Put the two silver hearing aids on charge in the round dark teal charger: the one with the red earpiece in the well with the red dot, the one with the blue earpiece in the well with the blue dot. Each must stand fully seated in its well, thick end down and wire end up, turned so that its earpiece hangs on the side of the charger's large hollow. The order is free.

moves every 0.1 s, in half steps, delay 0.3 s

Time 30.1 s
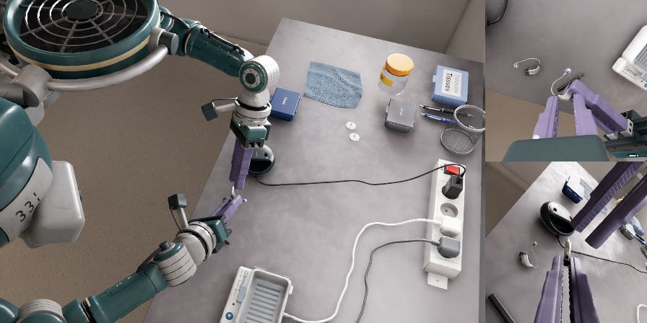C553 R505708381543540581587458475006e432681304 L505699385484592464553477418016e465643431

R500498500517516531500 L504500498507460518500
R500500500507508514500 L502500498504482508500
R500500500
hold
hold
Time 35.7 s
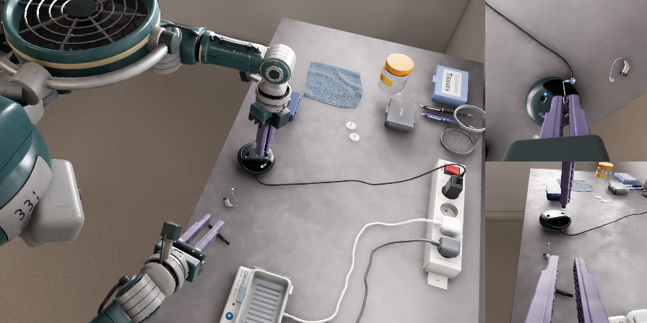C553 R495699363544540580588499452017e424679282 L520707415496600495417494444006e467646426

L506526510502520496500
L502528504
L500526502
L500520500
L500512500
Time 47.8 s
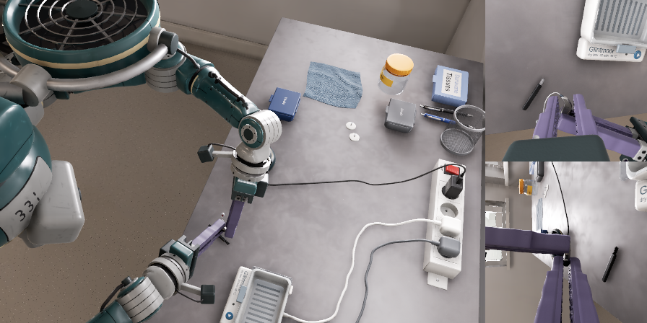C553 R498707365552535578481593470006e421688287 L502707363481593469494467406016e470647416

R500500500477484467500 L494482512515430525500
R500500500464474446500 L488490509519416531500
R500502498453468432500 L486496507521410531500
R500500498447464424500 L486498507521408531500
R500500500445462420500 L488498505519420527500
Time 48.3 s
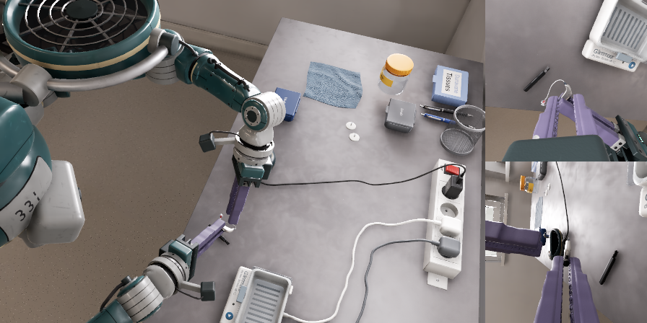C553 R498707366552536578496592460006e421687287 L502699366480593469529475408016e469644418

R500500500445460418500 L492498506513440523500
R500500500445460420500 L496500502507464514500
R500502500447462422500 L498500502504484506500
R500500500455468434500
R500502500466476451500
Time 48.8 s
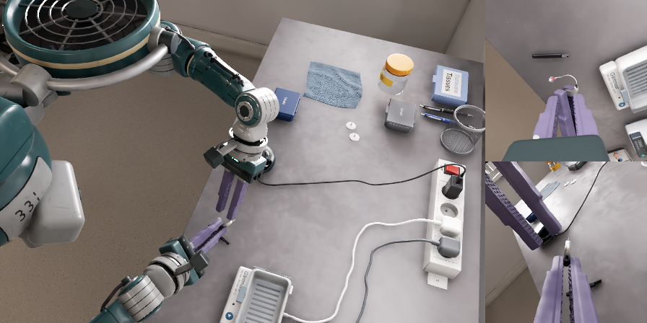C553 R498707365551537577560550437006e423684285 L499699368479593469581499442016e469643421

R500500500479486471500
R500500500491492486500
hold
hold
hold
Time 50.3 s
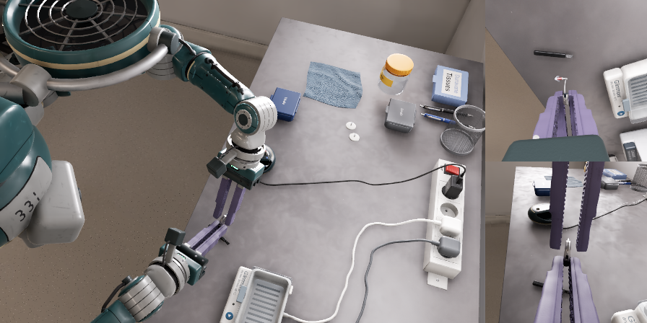C553 R498708365551538577584500445006e424682284 L498704366478593469583501445016e469645421

hold
L500500500500500500495
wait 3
L500500500500500500497
L500500500500500500497
L500500500500500500497
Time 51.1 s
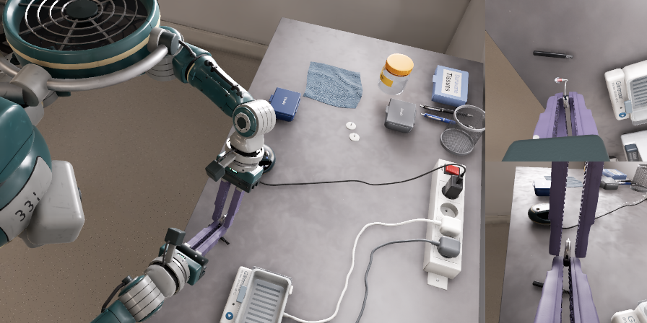C553 R498708365551538577584500445006e424682284 L498704366478593469583501445011e469646421

hold
hold
hold
hold
hold
R500500500500500500511
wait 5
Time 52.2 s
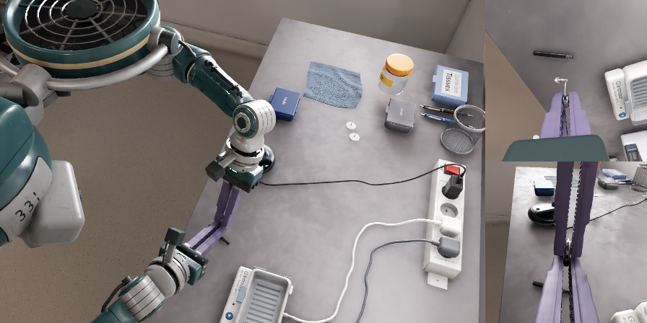C553 R498708365551538577584500445006e424682284 L498704366478593469583501445006e469646421

R496496494 L502496500
R491492486 L502492502
R481486469 L504488510498508498500
R468478453 L507486520498522492500
R458472440 L510488536497544484500
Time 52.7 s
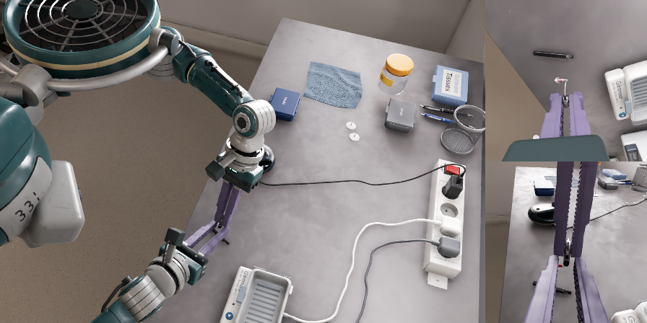C553 R497707365551538577584500445017e423682283 L498704366478593469583501445006e469645421

R455468434 L514494549495566474500
R460472442 L515504563493584470500
R470478457 L515508567493596466500
R481488475 L517510569493600468500e489496526
L517508571493604468500e489496528
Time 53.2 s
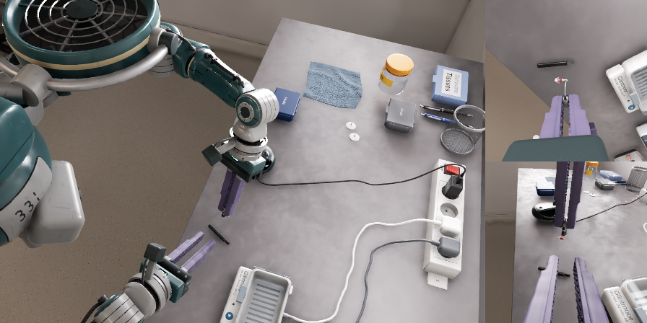C553 R489701352551538577583500445017e415679270 L500702373480594473561490422006e468645424

R498496498500500500500 L517508571495602470500
L517508571497604472500
L515510569499604474500
L517508569501606476500
L517508569503606476500
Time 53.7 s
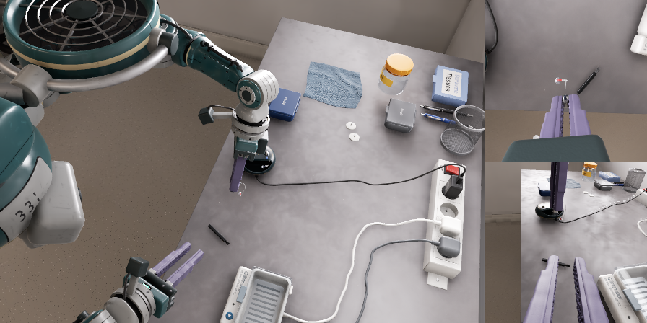C553 R486699348551538577583500445017e412678267 L504704390487597481481479404006e465645431

L517508569503606478500
L515510569505606482500e485498521
L517508569507606484500e491496516
L517508565509600486500e489500516
L516512559506590488500e489502516
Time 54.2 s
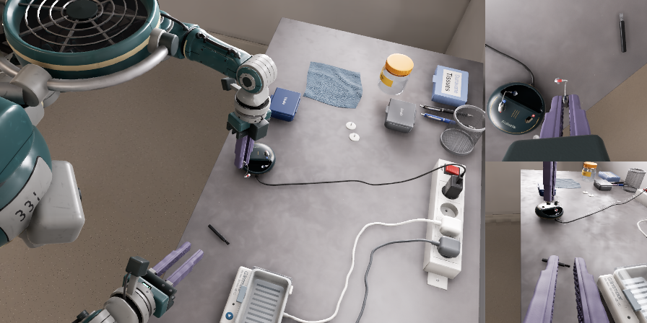C553 R486699348551538577583500445017e412678267 L508706406493599491413490453006e462647436

L510518544506570492500
L507522528504544494500
L503526512502522496500
L500528504
L500526502
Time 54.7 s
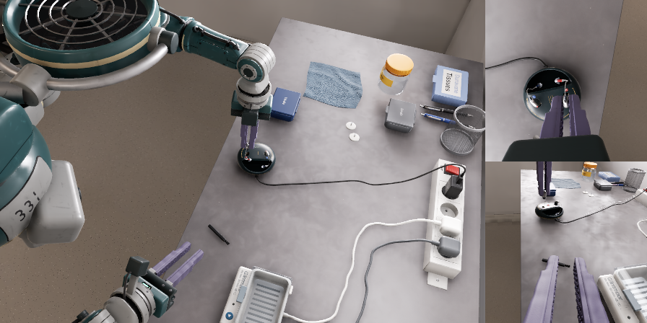C553 R486699348551538577583500445017e412678267 L511709419499600499402499521006e460647439

L500518500
L502512500
hold
hold
hold
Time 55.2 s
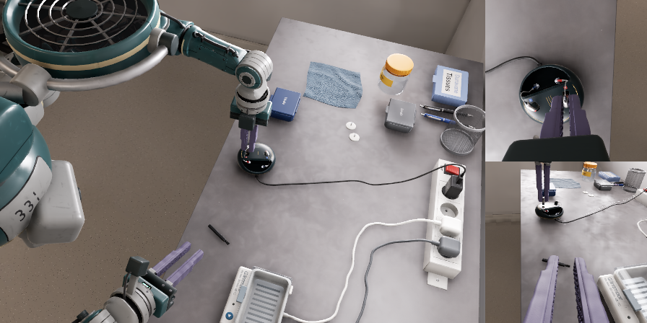C553 R486699348551538577583500445017e412678267 L512714420500600500404500527006e460649440

L498500500502496500500
L498502500502494502500
L498504500
L498506500
L498508498500498500500
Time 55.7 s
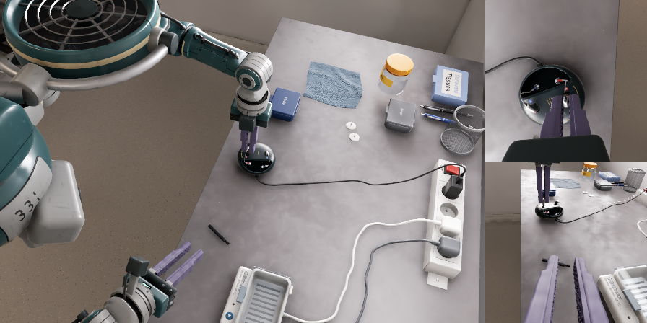C553 R486699348551538577583500445017e412678267 L512715420500600501403500525006e460649439

L500508500
hold
L500502500
hold
hold
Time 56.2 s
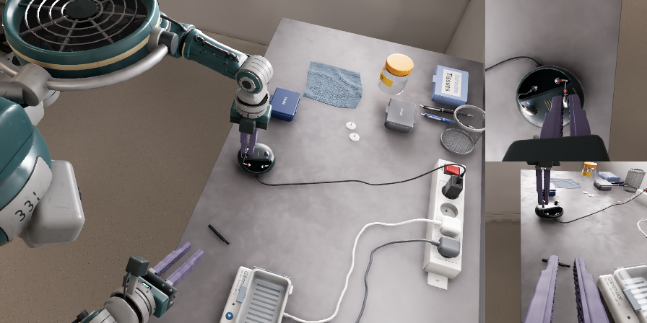C553 R486699348551538577583500445017e412678267 L511716420499600501403499523006e460650439

hold
L500502500
L502506502
L502508502
L502508500500500500509
L500506500
hold
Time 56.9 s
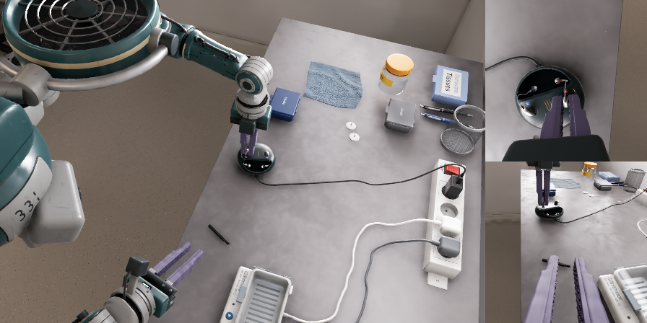C553 R486699348551538577583500445017e412678267 L511717420499600501403499523006e460650439

hold
hold
hold
hold
hold
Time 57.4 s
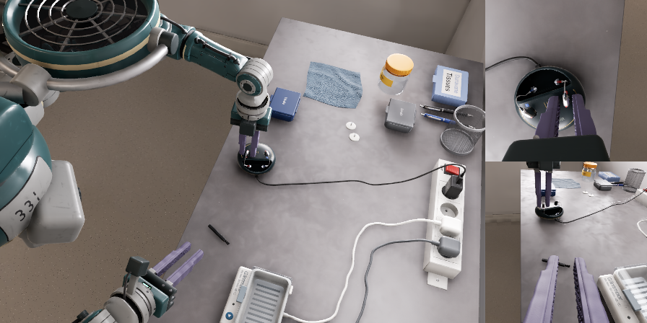C553 R486699348551538577583500445017e412678267 L511718420499600501403499523015e460650439

L500492500
L500480500
L500462500500504498500
L500452500500506498500
L500464500
Le502504498
Re500500500 L498498498e502516498
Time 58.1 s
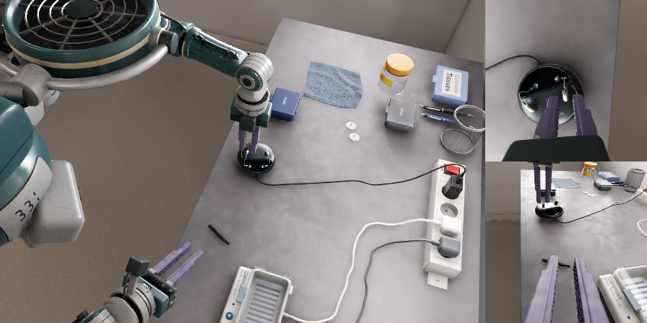C553 R486699348551538577583500445017e412678267 L511712420500600501403500525015e460648440

Le500524498
L498498500500506500525
L494488500502528498500
L486480499502554494500
L478484495504584488500
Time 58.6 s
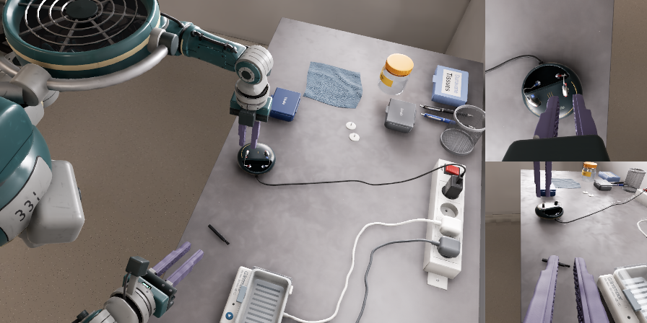C553 R486699348551538577583500445017e412678267 L511710420500600501404500527015e459651440

L472496495507604486500
L470504493511614486500
L472510493510610488500
L478522495510590490500
L482538497508566494500
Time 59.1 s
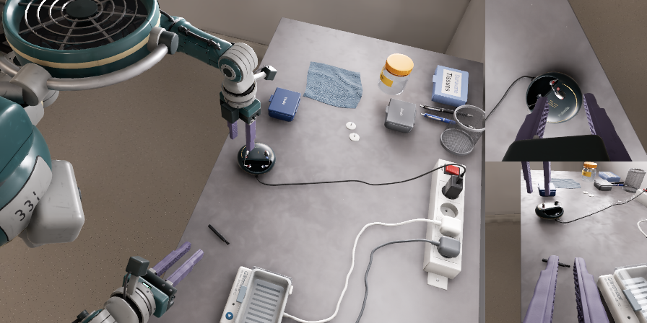C553 R486699348551538577583500445017e412678267 L506708419509600503441503581040e453650447

L490554498504536496500
L496564498500516498500
L500564500
L500554500
L500538500500500500500
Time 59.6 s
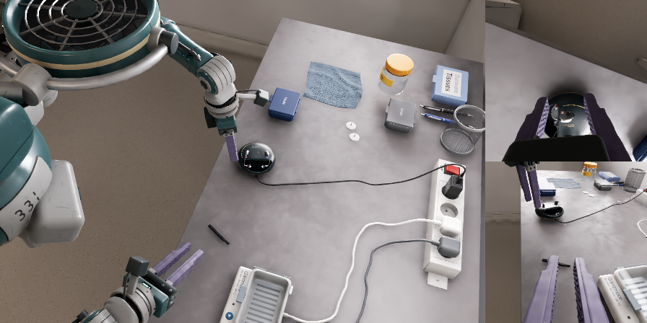C553 R486699348551538577583500445017e412678267 L503717418516599502486500599040e449653451

L500524500
L504512500
L510504500
L516500503
L520498503
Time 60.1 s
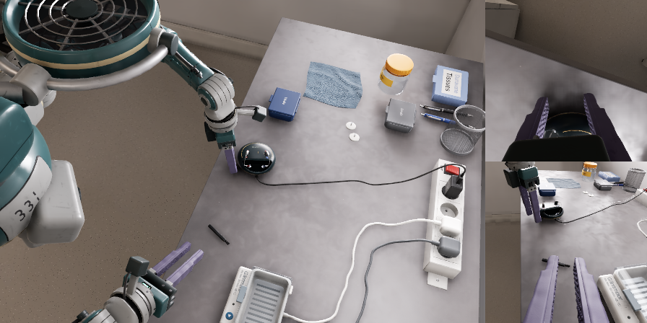C553 R486699348551538577583500445017e412678267 L503726418516599502486500599040e450655450

L520498503
L520500503
L522500503
L522500503
L522500503
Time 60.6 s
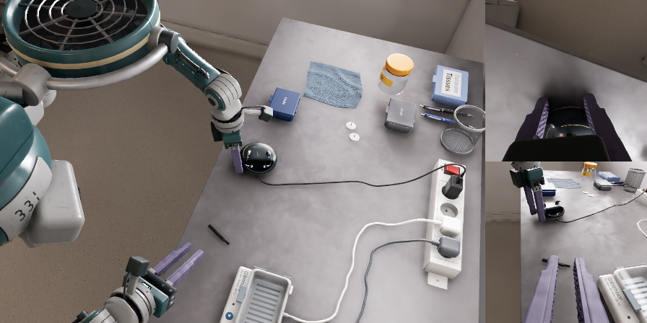C553 R486699348551538577583500445017e412678267 L507726419516599502486500599040e452656448

L520500503
L522500503
L522500503
L522500503
L522500503
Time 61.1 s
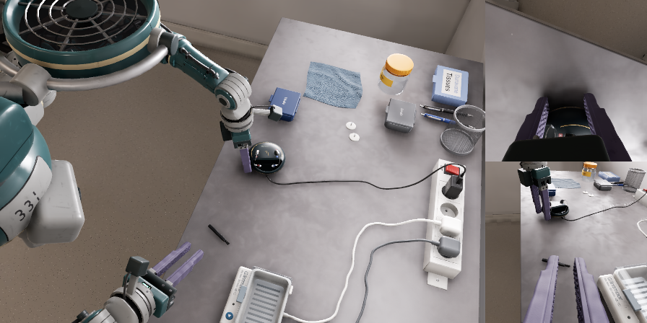C553 R486699348551538577583500445017e412678267 L512726420516599502486500599040e455656445

L520500503
L522500503
L522500503
L522498503
L520498503
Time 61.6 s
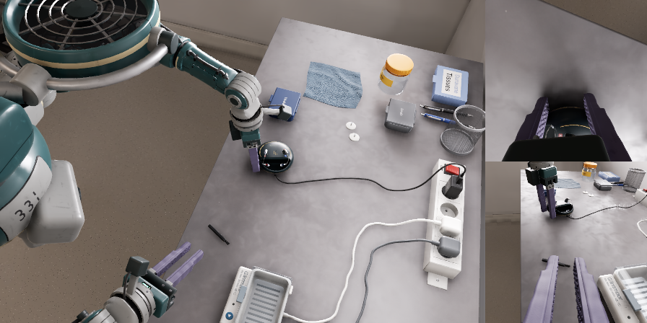C553 R486699348551538577583500445017e412678267 L517726420516599502486500599040e458657441

L520500503
L522500503
L522500503
L522500503
L522500503
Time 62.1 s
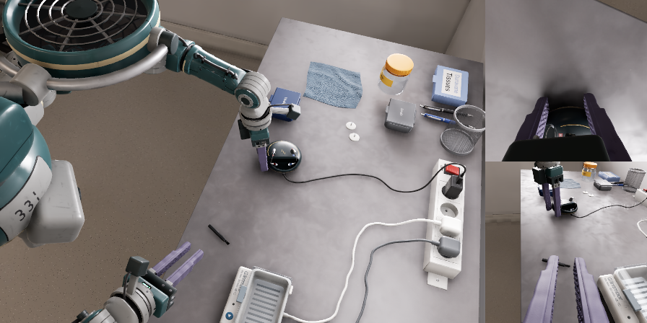C553 R486699348551538577583500445017e412678267 L522726421515599502486500599040e461658437

L522500503
L522500503
L518500503
L512498502
L502494500
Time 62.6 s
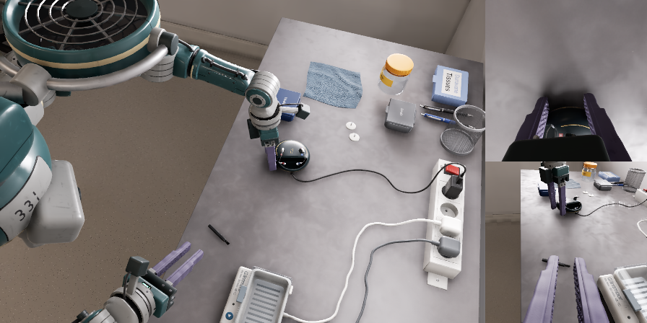C553 R486699348551538577583500445017e412678267 L527726422515599502486500599040e464658432

L494484500
L492458500
L494432500
L498412500
L500406500
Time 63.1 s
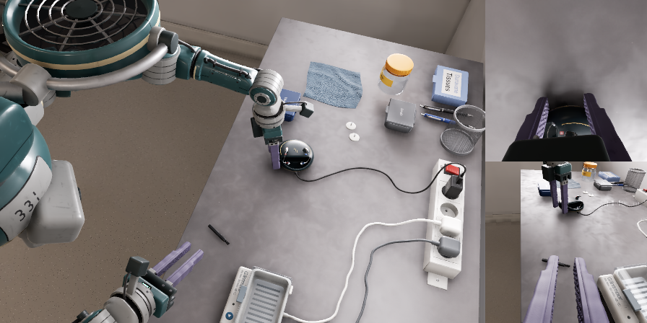C553 R486699348551538577583500445017e412678267 L527723422516599502486500599040e464657432

Re500502500 L500404500e502454498
L500406500
L498422500
L498444500
L500470500
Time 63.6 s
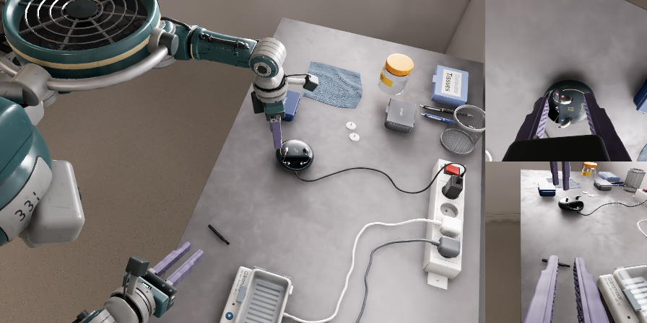C553 R486699348551538577583500445017e412678267 L527701422516599502486500599040e464647433

L500488500
hold
hold
hold
hold
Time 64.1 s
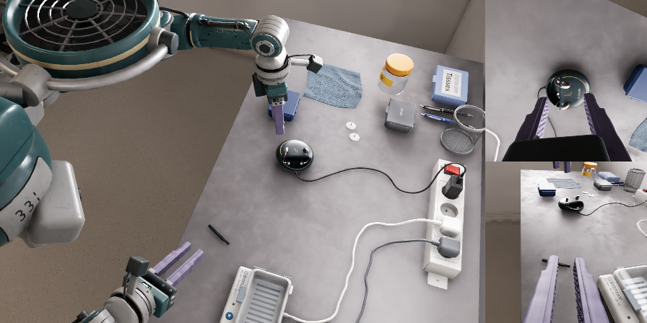C553 R486699348551538577583500445017e412678267 L527693422516599502486500599040e464644432

hold
hold
hold
hold
hold
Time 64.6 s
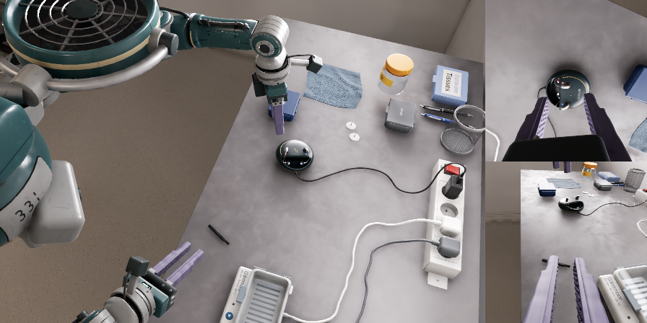C553 R486699348551538577583500445017e412678267 L527693422516599502486500599040e464644432

hold
hold
hold
hold
hold
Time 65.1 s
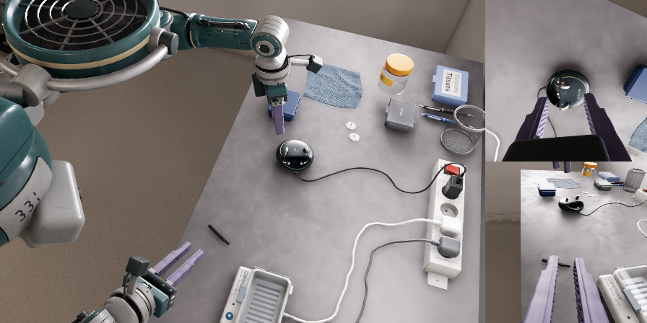C553 R486699348551538577583500445017e412678267 L527693422516599502486500599040e464644432

done
